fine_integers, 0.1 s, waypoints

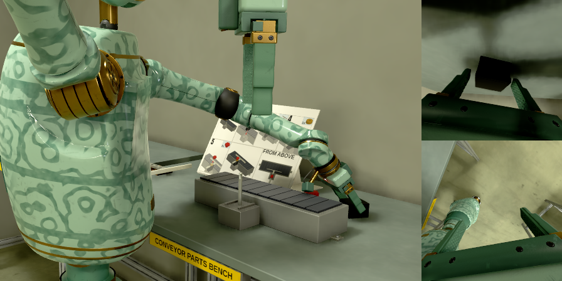R 322 -498 390, 0 0 -100, 0 -100 0, 110. L 678 235 35, 58 13 -80, -22 98 -1, 82. Base. Camera 260 -1065 442, 2 98 -18, 100 -2 2
32215,-49750,38957,31408,9,9,11000,67827,23522,3474,-2800,24885,856,8171,0,0,0

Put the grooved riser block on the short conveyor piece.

32209,-49781,38978,31406,9,15,11000,68290,23560,2577,-2484,24847,764,8171,0,2,-2
